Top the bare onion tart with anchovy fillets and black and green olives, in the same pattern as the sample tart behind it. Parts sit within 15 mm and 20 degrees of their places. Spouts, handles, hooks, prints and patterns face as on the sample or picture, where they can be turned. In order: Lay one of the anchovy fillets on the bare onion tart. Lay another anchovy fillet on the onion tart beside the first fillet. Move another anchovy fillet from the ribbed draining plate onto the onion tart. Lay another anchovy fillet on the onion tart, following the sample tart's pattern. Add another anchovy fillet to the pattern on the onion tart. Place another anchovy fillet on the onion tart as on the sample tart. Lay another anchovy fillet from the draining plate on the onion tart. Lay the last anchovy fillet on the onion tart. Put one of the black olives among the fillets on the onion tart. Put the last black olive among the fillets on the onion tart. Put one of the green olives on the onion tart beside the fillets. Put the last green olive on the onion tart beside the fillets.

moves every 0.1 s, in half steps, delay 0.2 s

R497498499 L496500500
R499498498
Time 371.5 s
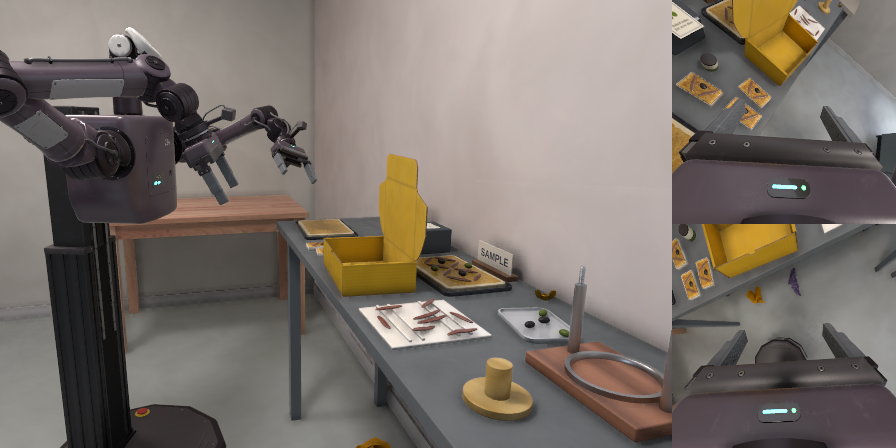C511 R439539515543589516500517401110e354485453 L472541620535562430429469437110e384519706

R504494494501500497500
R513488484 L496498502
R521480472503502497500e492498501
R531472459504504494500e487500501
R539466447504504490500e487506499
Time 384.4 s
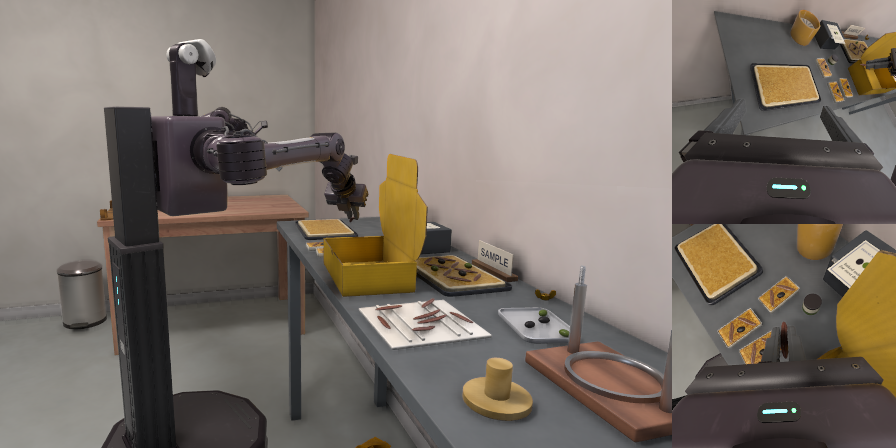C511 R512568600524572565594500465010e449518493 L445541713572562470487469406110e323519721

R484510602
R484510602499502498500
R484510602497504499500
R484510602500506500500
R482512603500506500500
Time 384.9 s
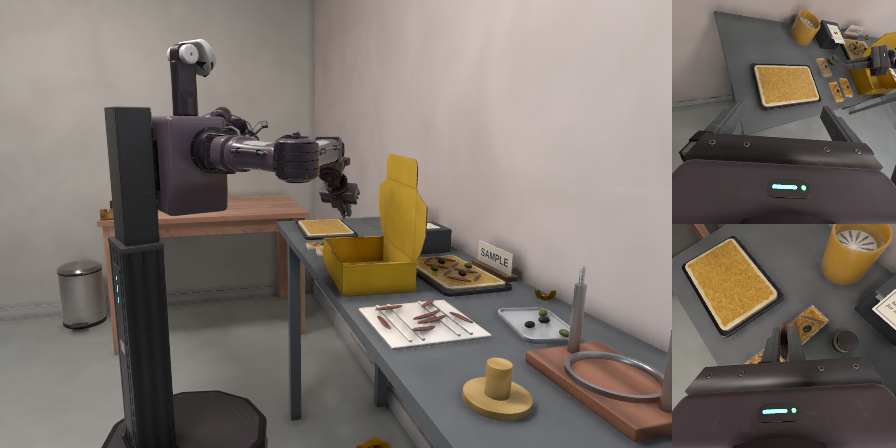C511 R508572629524573564594500465010e476519508 L445541713572562470487469406110e322519721

R481512601500508500500e568502613
R481510601500510500500
R481510601500510500500
R479512602500510500500
R480512599500512500500
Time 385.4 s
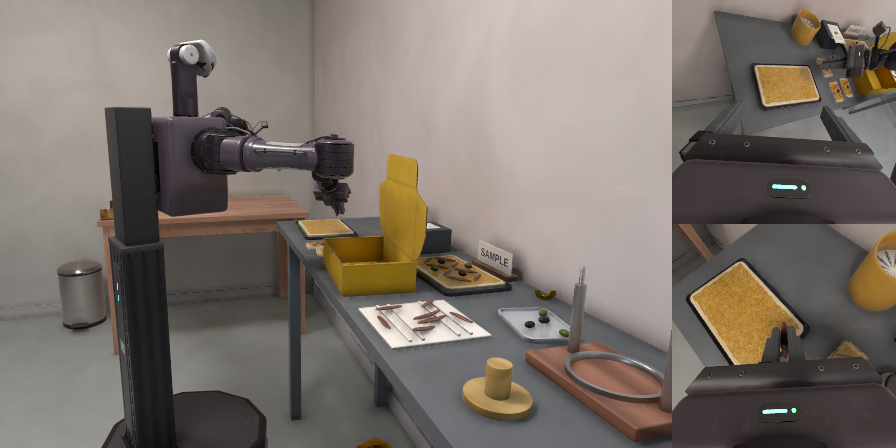C511 R504575658529573562591500458010e496520538 L445541713572562470487469406110e323520721

R478512598500514500500
R479514595500514500500
R483516579500512500500
R486520555500508500500
R491520530500504500500
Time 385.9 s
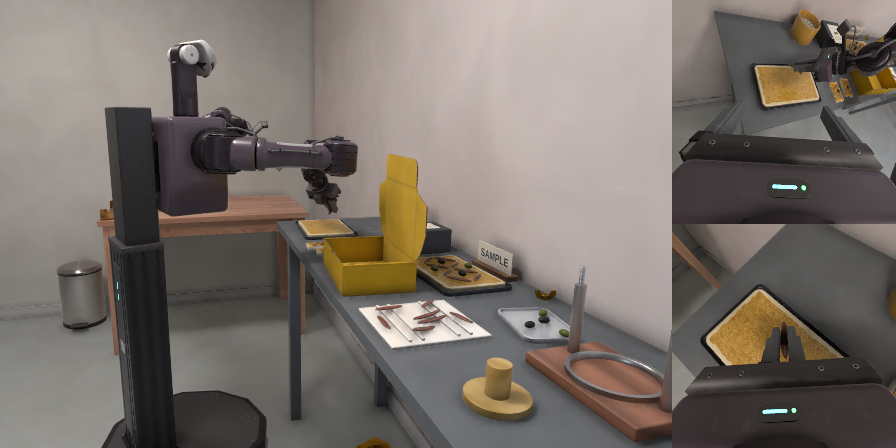C511 R498580686536574557585500447010e500523573 L445541714572562470487469406110e323519721

R496518510502502499500
R498510501
R501504497
R501500497500500500500
R499500498
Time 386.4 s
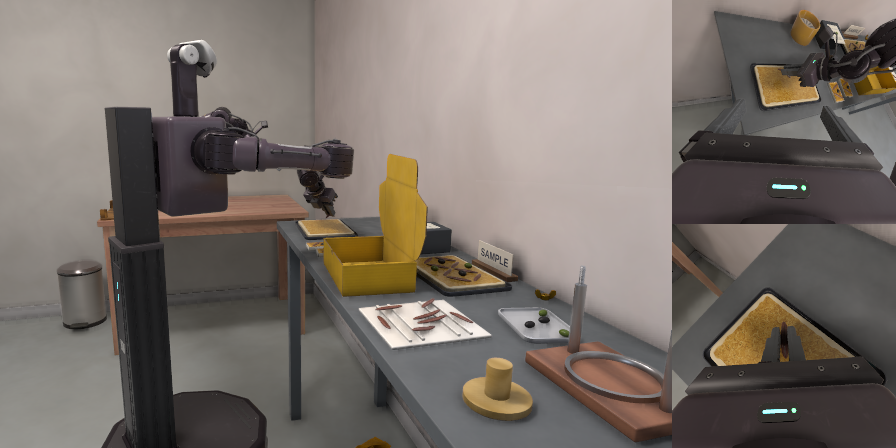C511 R497584693538573556583500444010e498525583 L445541713572562470487469406110e323519721

hold
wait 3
R500498496
R501498493
hold
hold
